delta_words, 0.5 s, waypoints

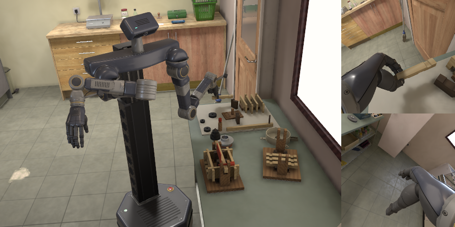R -429 757 1227, 0 100 0, 0 0 -100, 96, tips 15 -12 123, 21 106 124, 4 106 125, -13 107 122, -28 104 102. L 261 1043 2149, 28 96 4, 12 0 -99, 15, tips 15 -31 124, 23 -61 126, 6 -61 125, -10 -43 56, -22 -41 51. Base. Camera 1908, -3 48 88, 100 7 0

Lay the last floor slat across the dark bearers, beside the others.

R right 0t500500500 L right 64 up 47 near 138 tipnear 1 cw 10 tipright 6 close 15t502476491i498512496m499512495r500501500l500500500 B500500500
